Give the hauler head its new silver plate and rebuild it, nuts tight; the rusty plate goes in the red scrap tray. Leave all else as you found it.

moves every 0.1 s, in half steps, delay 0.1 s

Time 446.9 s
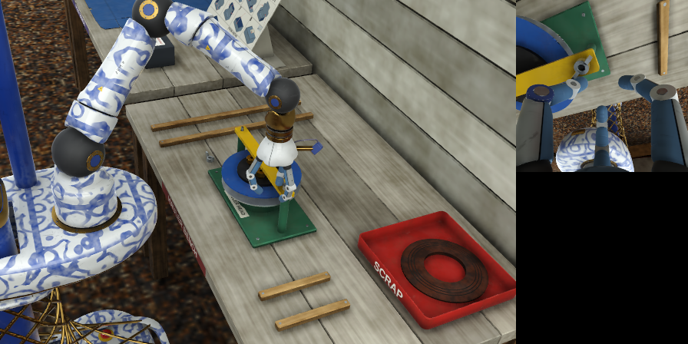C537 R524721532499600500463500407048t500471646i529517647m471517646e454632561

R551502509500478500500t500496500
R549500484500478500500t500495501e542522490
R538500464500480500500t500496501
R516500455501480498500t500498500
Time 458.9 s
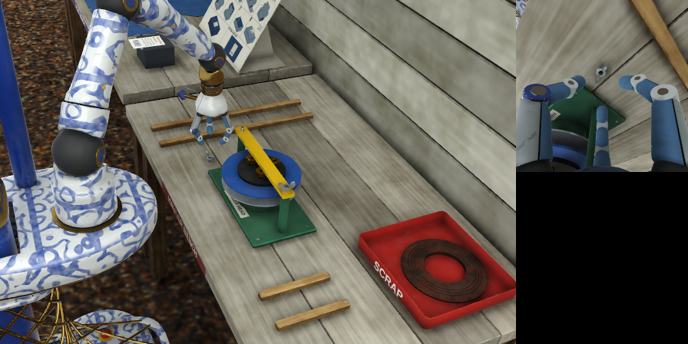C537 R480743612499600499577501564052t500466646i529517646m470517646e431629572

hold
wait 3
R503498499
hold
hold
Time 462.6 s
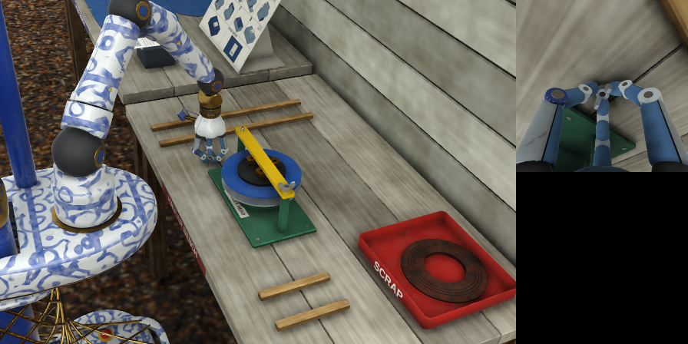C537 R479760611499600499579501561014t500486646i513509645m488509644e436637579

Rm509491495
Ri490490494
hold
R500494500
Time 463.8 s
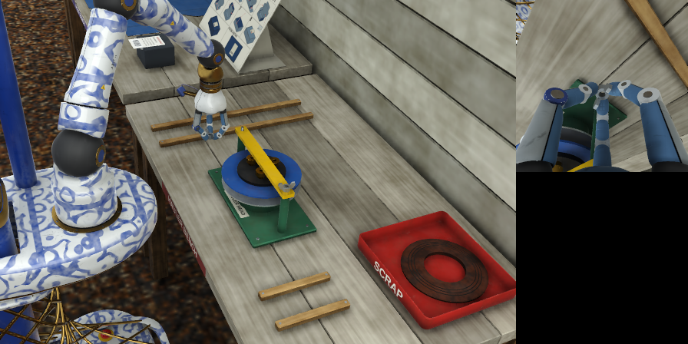C537 R480738611500600500579500561014t500486646i513508645m488508644e431628570

R502414501
R511418494t500514493i492489494m506491496
R526424485
R543440477
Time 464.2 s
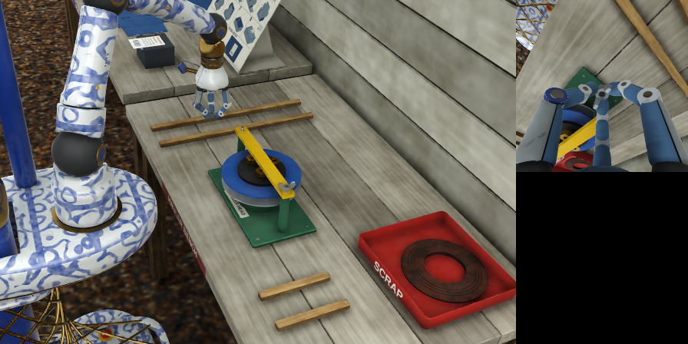C537 R481720610500600499579501561014t500486646i513508645m488508645e427622562

R562462468
R573482463
R577498460t500515493i493488495m505491496
R563512467
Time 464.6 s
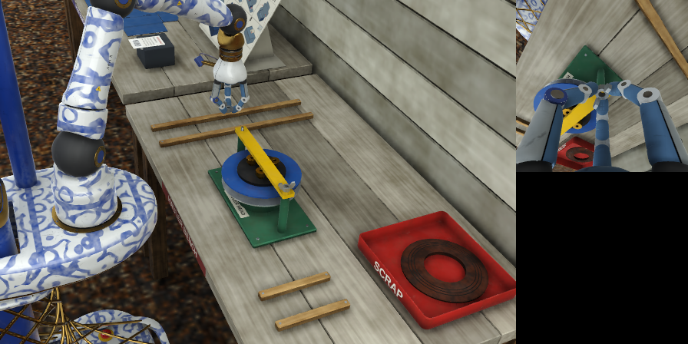C537 R494713604499600499579501561014t500485646i513508645m488508645e432622560

R541526477
R520526489
R508514497
Ri494488494m504491496
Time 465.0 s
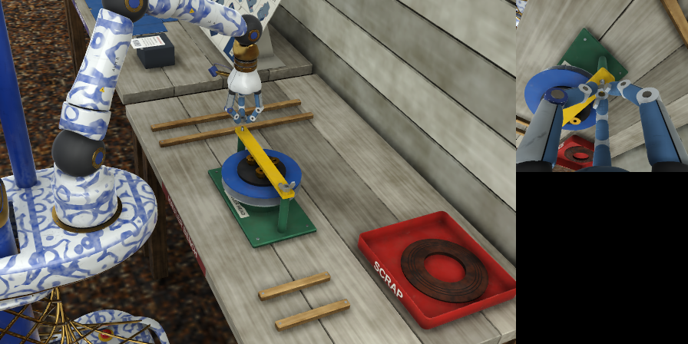C537 R502717600499600499579501561014t500485647i514507645m488508645e437624561

hold
hold
R498512499t500516492i494489495m503490497
R498526499
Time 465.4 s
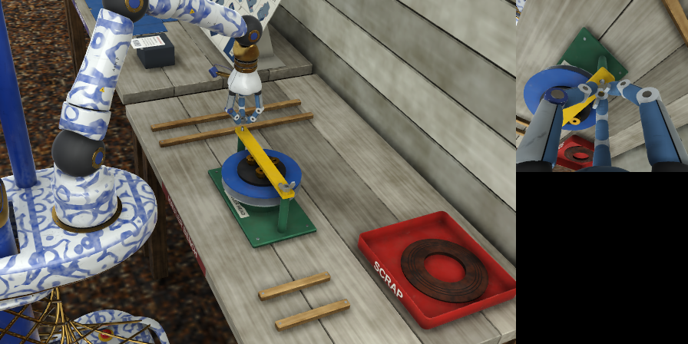C537 R502718600500600499579501561014t500485647i514507645m487507645e438624562

R500528500
R500522500
R500512500
hold
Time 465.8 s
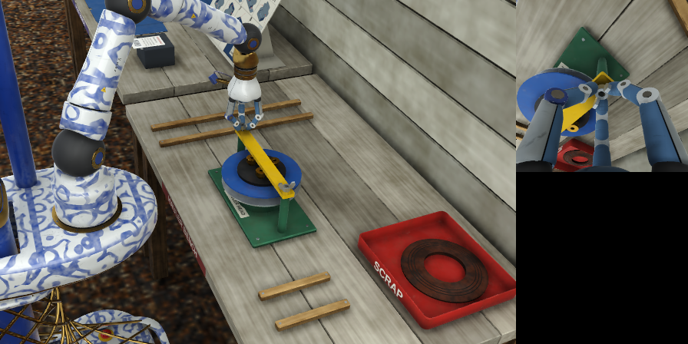C537 R502723600500600499579501561014t500485647i513508645m487507645e439626563

hold
R498502499500542500500e490506513
R498502499500584500500
R498502499500602500500
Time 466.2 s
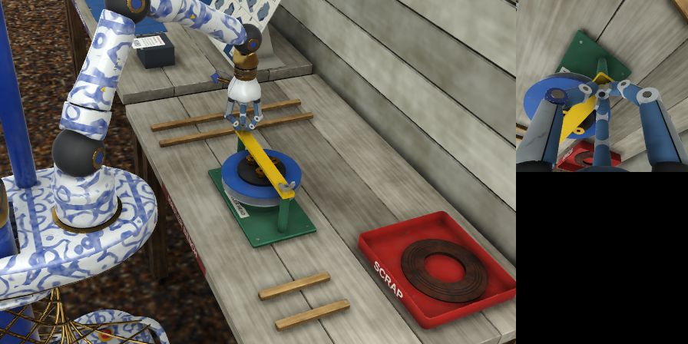C537 R502723600499600499590501544014t500486647i513508645m487508645e438626564

R498502499501604498500
R498502499501604498500t500516491e480512526
R498502499500604500500
R500502500500606500500
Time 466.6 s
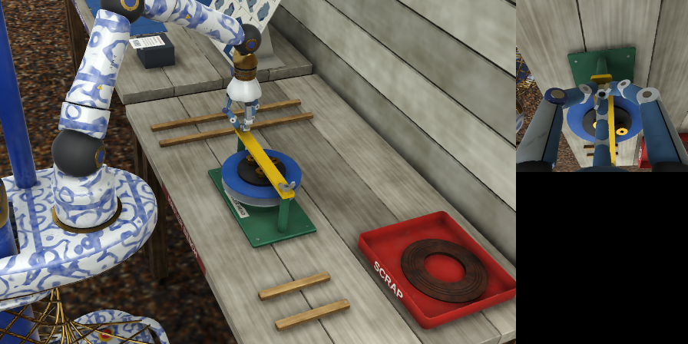C537 R502723600499600500593500463014t500486646i514508645m488508645e434629570

R500502500500606500500
R500502500500604500500
R500502500500604500500
R500502500501604498500e479522532
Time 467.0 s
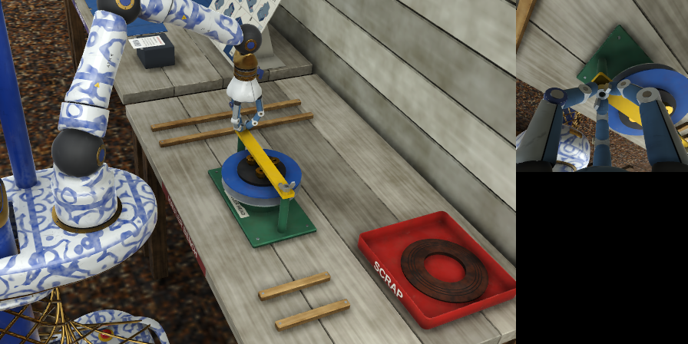C537 R502723600499600500542500409014t500485646i514507645m487508645e431632575

R500502500501598498500
R500502500498564499500
hold
hold
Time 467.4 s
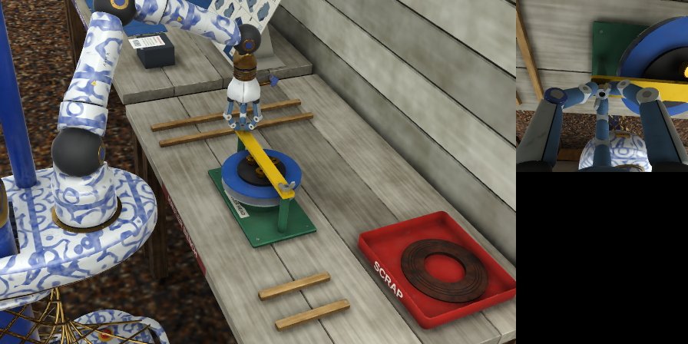C537 R502723600500600500497500400014t500485646i514507645m487508645e428635579

hold
R500500500
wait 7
Rt500512494i495494496m503494497
R500502500500498500500t500503498i499498499m501498499
Rt500499500i501500500m499500500
R501500498500498500500t500499500i501500500m498500500
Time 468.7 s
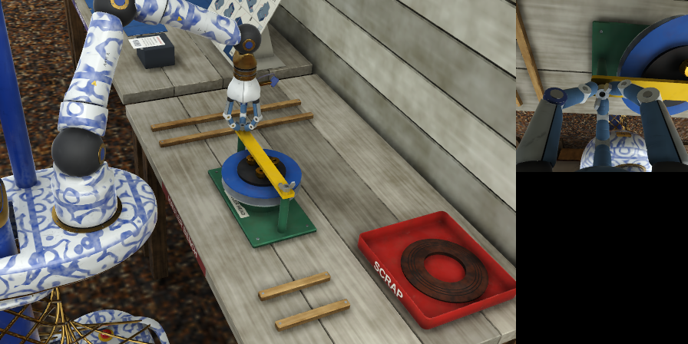C537 R502723600500600499497499400015t500485646i514508645m487509645e428635579

R503494493500500500500t500498500i502500500m498501500
R508490486500504500500t500498500i502501500m497501500
R512488479t500493499i506503500m494503500
R513490475500500500500t500488499i511507501m489506501
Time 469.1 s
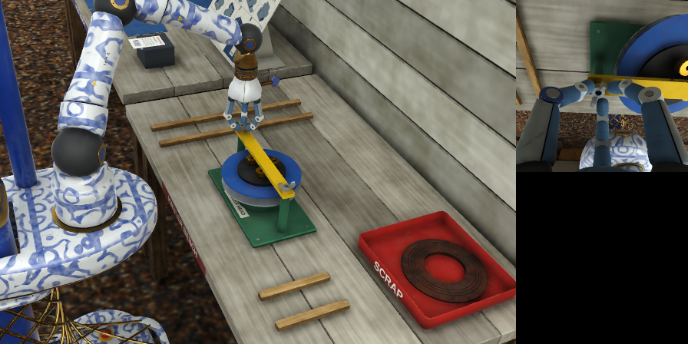C537 R503722598500600499496499400023t500478648i516509645m485510645e428635578

R516494479500492500500t500486498i513508501m487507501
R518498484500484500500t500488499i509506501
R517500486500478500500t500496500
R514500484500478500500t500502500
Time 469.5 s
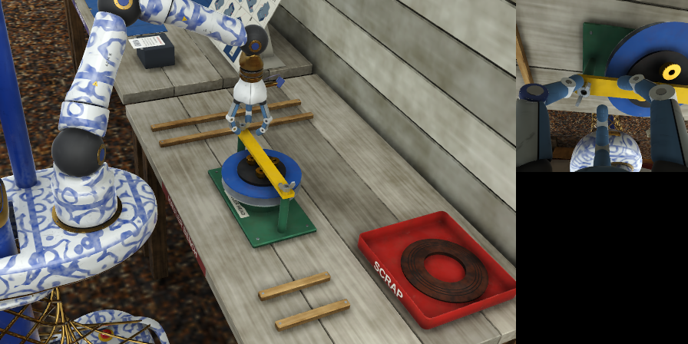C537 R507721594500600500504500400052t500463646i529516646m472517646e431634577

R510500478500478500500
R504500471500478500500t500503500
R490500469500478500500t500504500
R473500473500478500500t500505500
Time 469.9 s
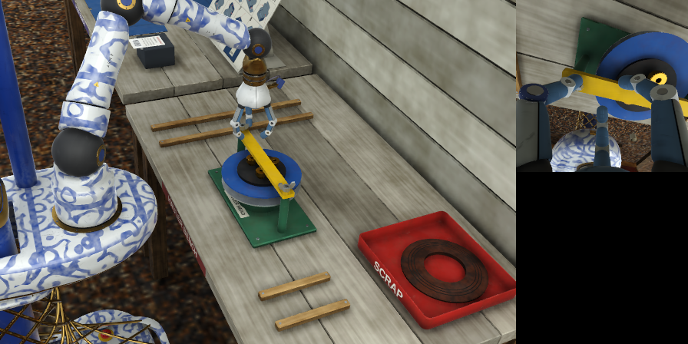C537 R508721588500600500522500402053t500463647i529517646m471517646e433631573

R462500492500478500500t500505500
R461500513500478500500t500504500
R473502536499478502500t500501500
R492502547497478501500
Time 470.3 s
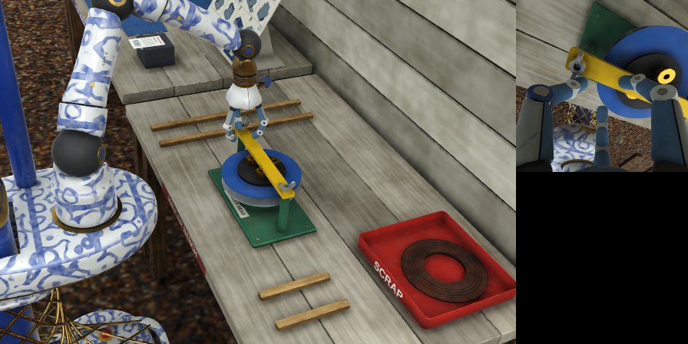C537 R501721590500600500537500407048t500471646i529517646m471517646e429628570

R517502545498478499500t500496501
R536500538500478500500t500494501
R548500515502478501500t500494501
R552500492502478501500
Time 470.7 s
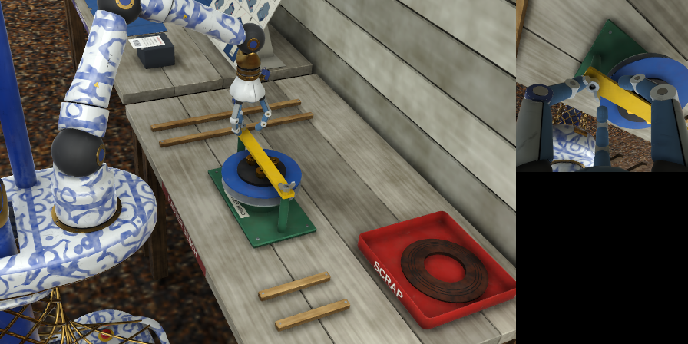C537 R507721597499600499552500415052t500465647i529517646m471517646e434632574

R537500471501478498500t500499500e526506496
R520500461501478498500
R494500460500480500500t500503499
R475500467499478502500t500505499
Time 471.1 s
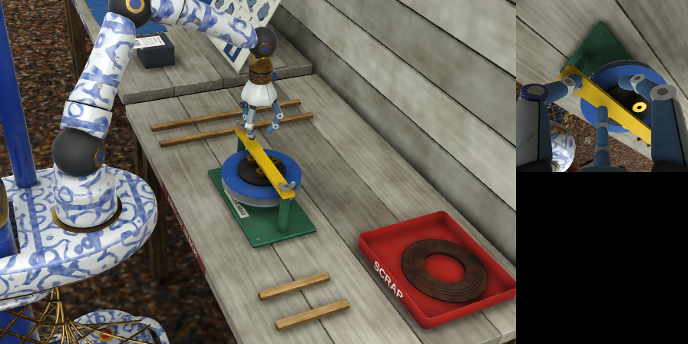C537 R512721591499600500565500424053t500463647i529517646m471517646e438631571

R457500488500476500500t500504499
R457500514500476500500t500502500
R471502535500478500500
R488502547498478499500t500497501
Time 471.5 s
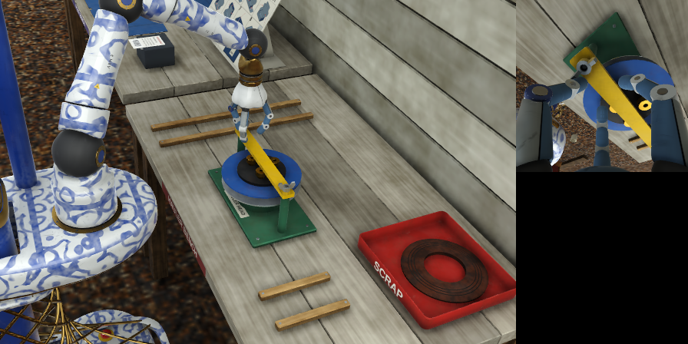C537 R505721591499600500575501434049t500470646i529517646m471517646e434628568

R511502549498478499500t500496501
R532500542500478500500t500495501
R547500518502480501500
R549500498502480501500
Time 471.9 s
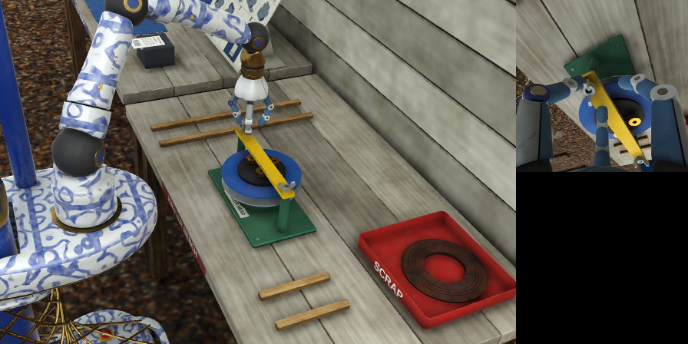C537 R508722600500600499585500447053t500464647i529517646m471517646e436631572

R537500477500478500500t500501500
R521500463500478500500t500503500
R496500461501478498500t500504499
R473500462500478500500t500504499
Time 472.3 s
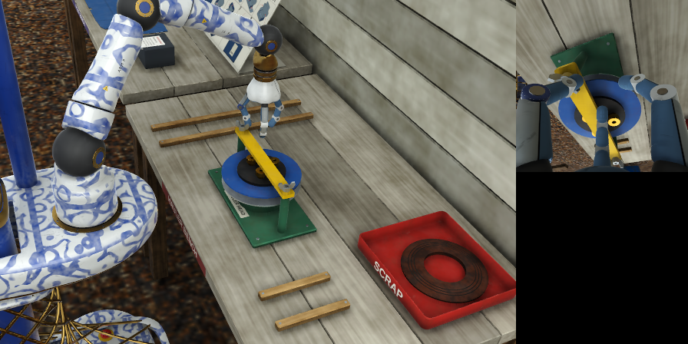C537 R515722596499600500592501461053t500464647i529517646m471517646e442633571

R458498486500478500500
R456500511500478500500e469484495
R466500533498478499500
R482502547498478499500t500496501
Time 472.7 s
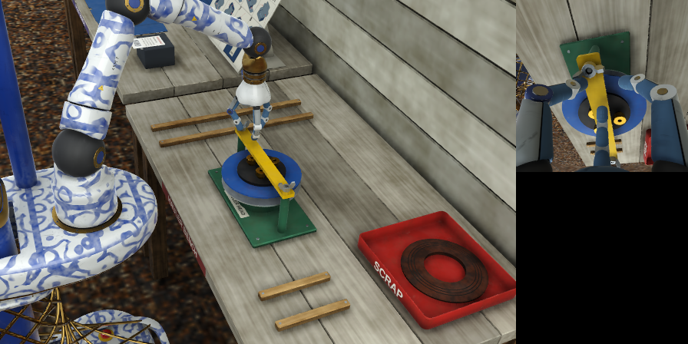C537 R507721595500600500598500478049t500470646i529517646m471517646e437628568

R506502551499478502500
R526500544500478500500t500496501
R541500525500478500500t500498501
R545500502502478501500
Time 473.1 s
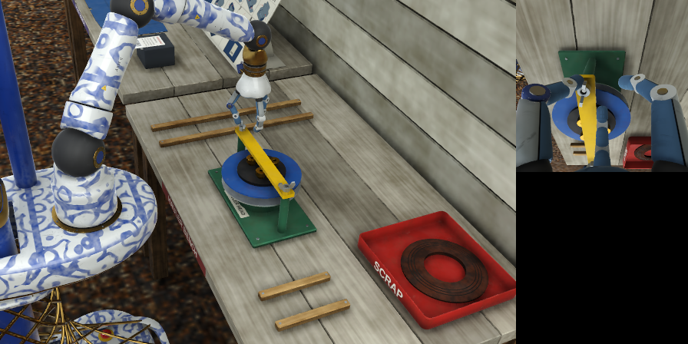C537 R509722604500600499600500492053t500463647i529517646m471517646e439631571

R536500479502478501500t500503500
R520502465501480498500
R498500455499478497500t500505499
R475500463500478500500
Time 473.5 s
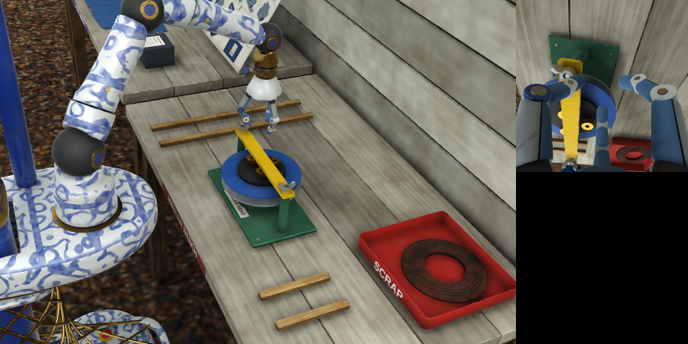C537 R515722600500600500600500508052t500465647i529517646m471517646e445633570

R458500486500478500500
R453500508500478500500
R460500531500478500500t500496500
R474500543499478502500
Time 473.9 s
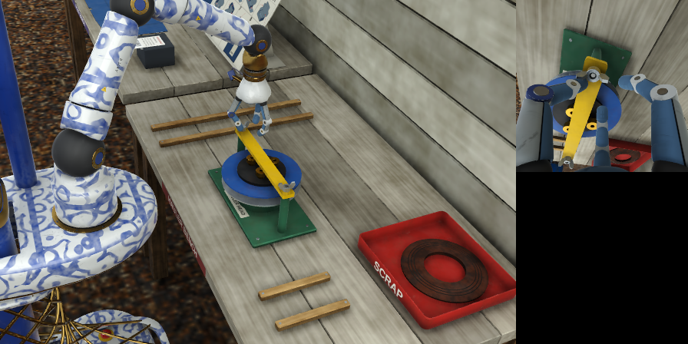C537 R507722598500600500597500524049t500470646i529517646m471517646e440628566

R490500542499478502500t500496500
R502500534500478500500
R506500520500478500500
R505500513500480500500t500501500
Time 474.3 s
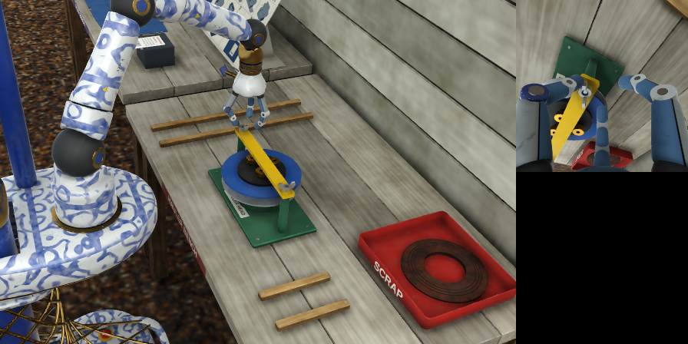C537 R506722606499600499592501540053t500464646i529517646m471517646e440630568

R503500508501488498500
R498500499t500503500
R481504474
R469506451t500503500
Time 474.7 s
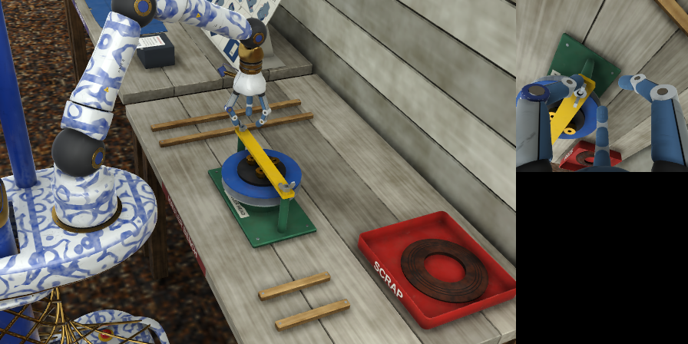C537 R505722606500600499588500547052t500465647i529517646m471517646e441630568

R477506459t500501500
R496506481
R506504496499500502500e501506507
hold
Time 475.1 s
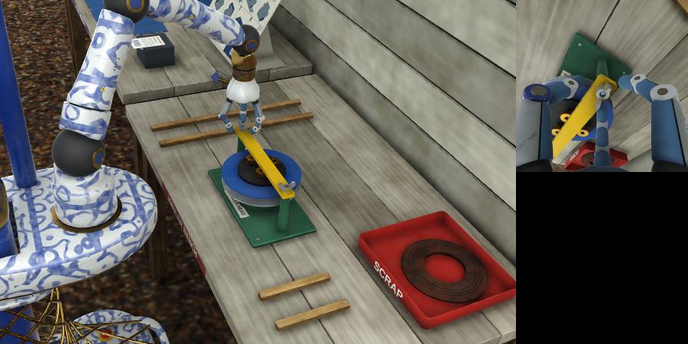C537 R502724600500600500589500547051t500466647i529517646m471517646e438626564

hold
hold
R500500500500502500500t500503500i498499500m502499500
Rt500505500i496498500m504497500
R500500500500504500500t500505500
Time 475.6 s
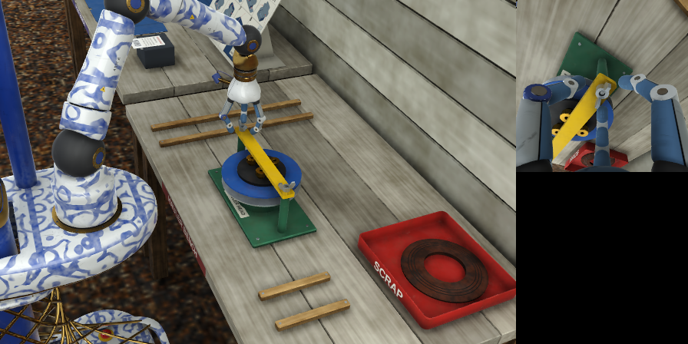C537 R502724600499600500589501546050t500467647i529517646m471517646e438626565

Rt500505500i496498500m504498500
R500500500500504500500t500505500i496498500m504498500
Rt500505500i496498500m504498500
R498498499500504500500t500505500i496497500m504498500
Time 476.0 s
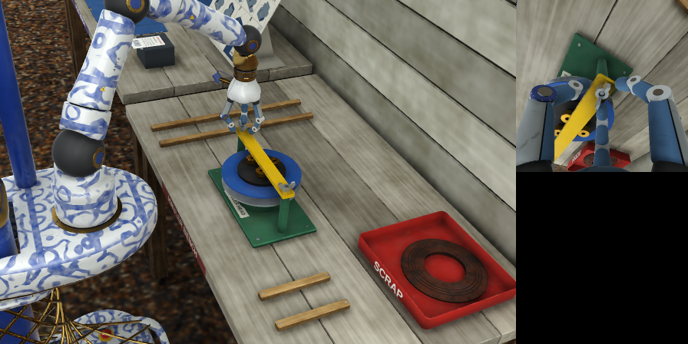C537 R502724600499600500590501544039t500474647i524514646m476514646e438627565

Rt500505500i496497500m504498500
R500500500500502500500t500505500i496497500m504498500
R500500500500504500500t500505500i496498500m504497500
R500500500t500505500i496498500m499500500
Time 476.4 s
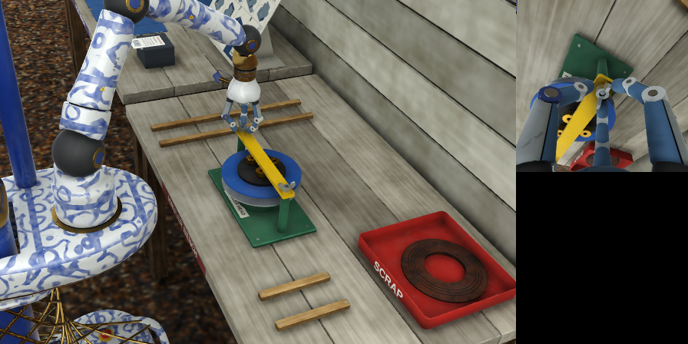C537 R502724600500600500591501542028t500480647i520511646m480512647e437627565

R500500500500504500500t500505500i496498500
R500500500t500505500i496498500
R500500500500506500500t500500499i496498500
R500500500500526500500t500499499i496497500
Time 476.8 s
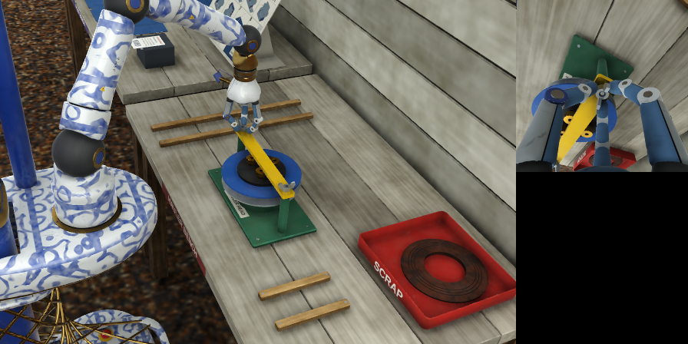C537 R502724600499600500592501539021t500485647i515509647m479513647e437627565

R500500500500546500500t500505498i497498498m504497498
R500500500500556500500t500510497i491496495m510493496
R501500498500558500500t500514494i486494491m515489492
R501498498500558500500t500513494i485493492m515488492
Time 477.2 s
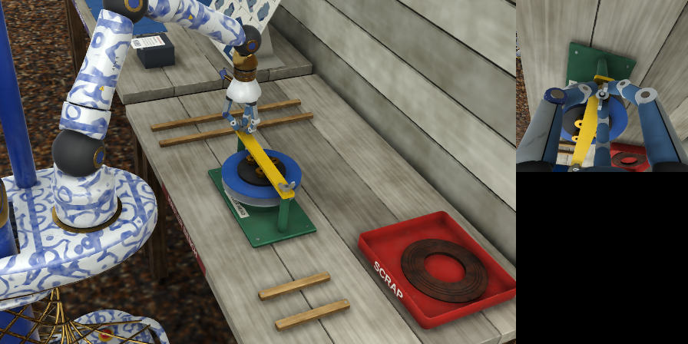C537 R502724600499600500599501513020t500486647i514507646m480513646e436627567

R501498498500556500500t500514493i485493491
R502498496500556500500i486491491m505490496
R502498496500558500500e486508518
R500498496498558499500m504489497
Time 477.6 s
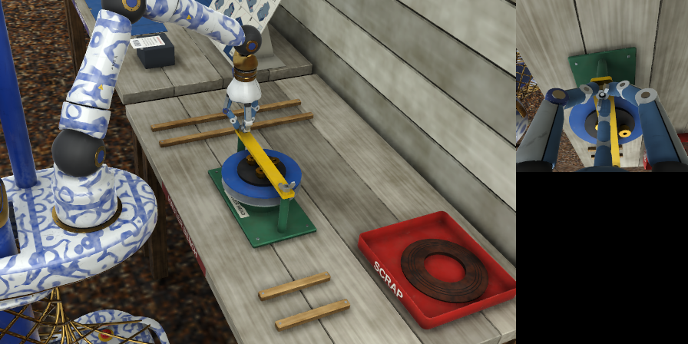C537 R502724600499600500596501472014t500487646i512507646m488512644e435628569

R499498497499558497500m503489497
R500498496501558498500
R500498496500556500500m501486496
R500498496500542500500
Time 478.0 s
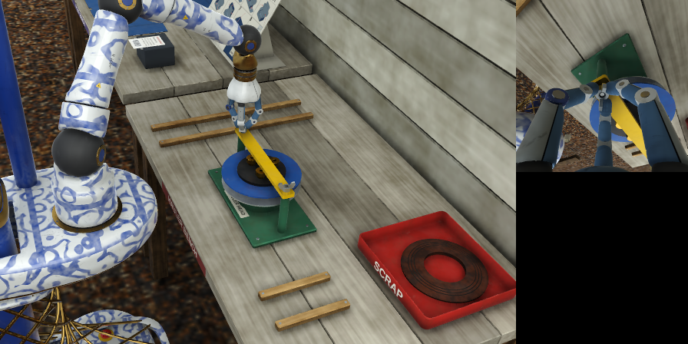C537 R502724600500600500576500435014t500486647i513505645m489513644e432630572

R497498497500528500500t501514493i485495492m499483497
R498498499500498500500
hold
Rt501515492i487496493m498482496
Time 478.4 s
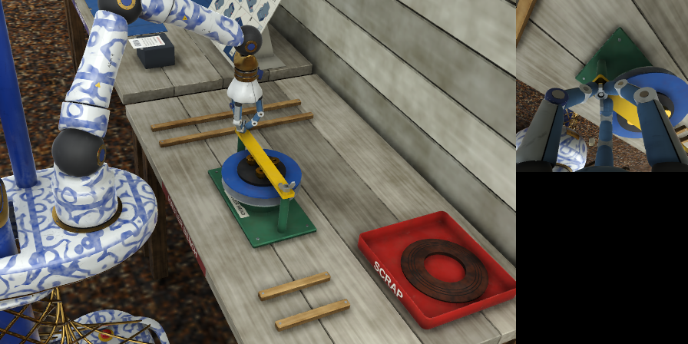C537 R503724600499600500564501424013t500486647i512504645m489514644e432631573

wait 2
R498498499500500500500t501515492
Rt501515492i487496493
Rt501515492
Rt502515492
R498498499t502514493m501484497
Rt501507497i494498497m502495499
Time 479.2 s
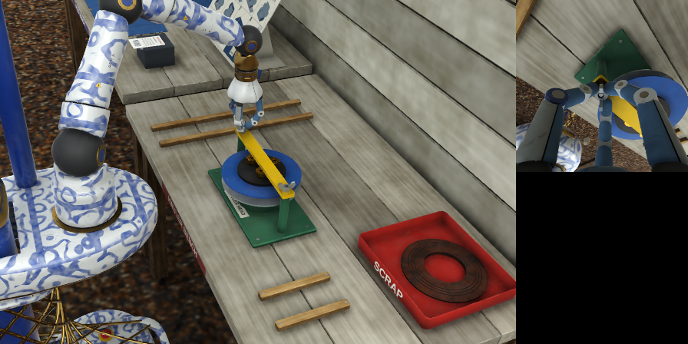C537 R503724600499600500565501424013t500486647i512505645m489514644e432631573

R496498498498500499500t500499500i501500500m500499500
R497498497498498499500m499500500
R499498497500496500500t500498500i501501500m498500500
R498498499500496500500t500498500i501501500m496500500
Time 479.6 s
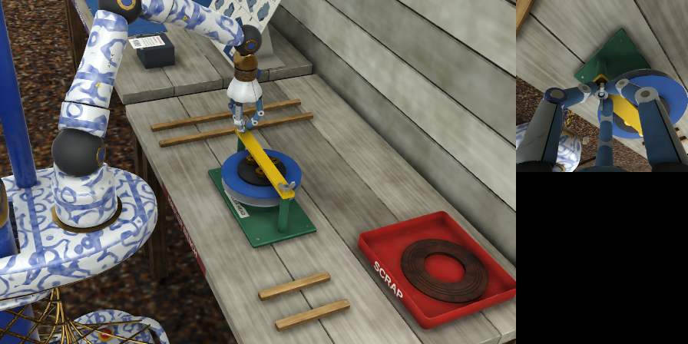C537 R503724600500600500566500425017t500484647i514505646m490515644e432631573

Rt500497499i502502499m495501500
R500500500500496500500t500489499i509507500m487503501
R500500500t500485500i513509501m478507502
R500498500500496500500t500483500i516511501m472510501
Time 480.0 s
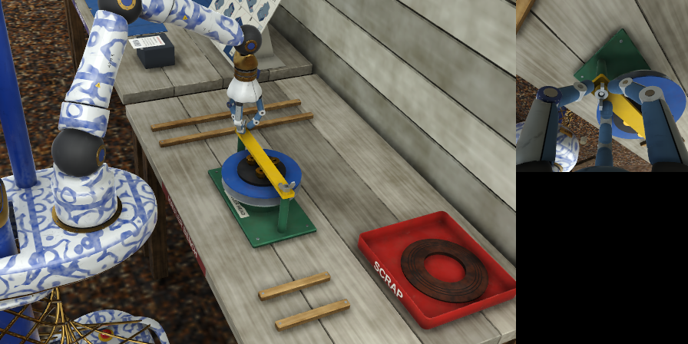C537 R503724600500600500568500427031t500476646i519509645m481518644e432631573

Rt500483500i516511501m476508501
R499474497500498500500t500483500i516510501m483506501
R498438495t500483500i516510500m487506501
R492420483500476500500t500485500i514508500m490505500
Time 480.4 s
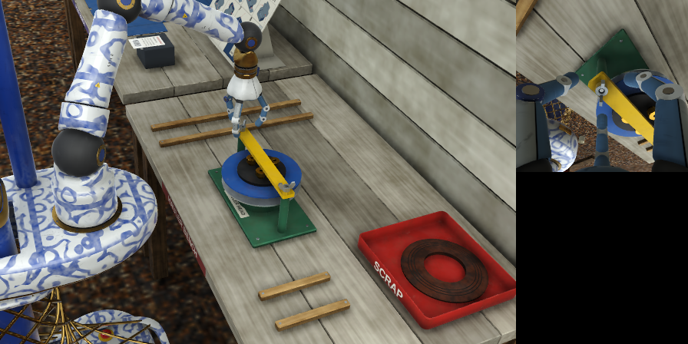C537 R502720600500600500569500428080t500454647i538522647m454527646e432630572

R484424467500442500500m495503500
R481434454499418502500m499500500
R478446451499410502500m502499500
R477454453497408501500
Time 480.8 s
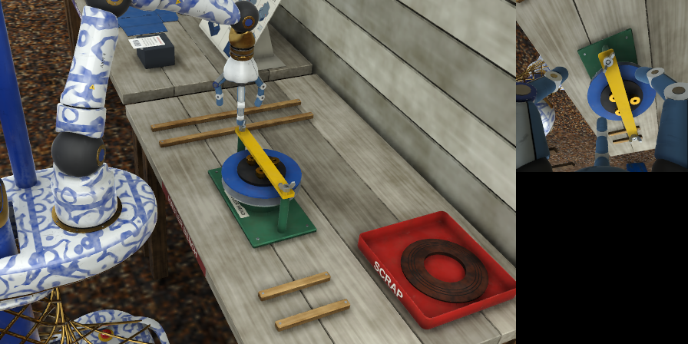C537 R499703591500600500596501472101t500442647i550529647m448530647e429619556

R479456454498408499500m502499500
R482460457500416500500
R484466462499428502500
R489478475499450502500
